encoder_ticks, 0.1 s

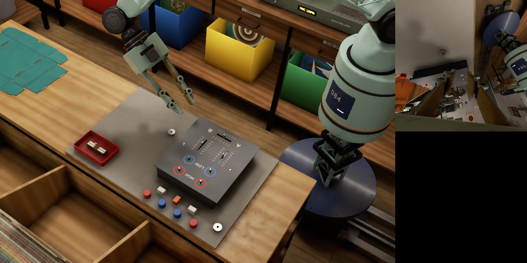R joints 24 55 83 29 84 -133, 753 -141 127, -32 67 -67, -95 -19 26, 40. Torso joints 166. Base. Camera 1253 761 1154, -35 -56 -75, -87 49 4
2320,2673,2988,2382,2999,531,40,166,0,0,2048

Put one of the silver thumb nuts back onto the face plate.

2279,2642,3000,2305,2926,446,40,166,0,0,2048
